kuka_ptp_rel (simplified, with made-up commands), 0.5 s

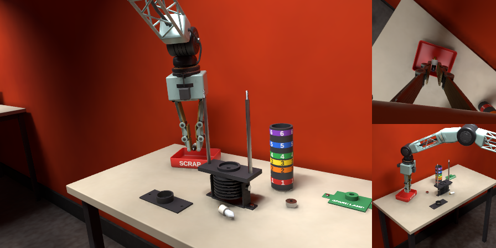R joints -25 74 42 0 59 -5, 1036 468 76, 8 4 -100, 50 -87 0, 20. Torso joints 153. Camera 296 -209 378, 70 67 -22, 67 -73 -9

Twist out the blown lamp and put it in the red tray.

PTP_REL {A1 -0.01, A2 0.75, A3 -0.15, A4 0.00, A5 -0.61, A6 0.00}
GRIP(0.0)
